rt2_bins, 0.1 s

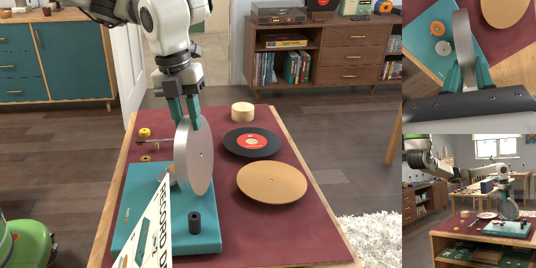R 865 -314 226, 17 -6 -98, 93 -33 18, 27. Base. Camera 869 -948 562, 3 87 -50, 100 -5 -3

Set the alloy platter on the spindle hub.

0 125 129 124 127 123 128 254 128 128 128
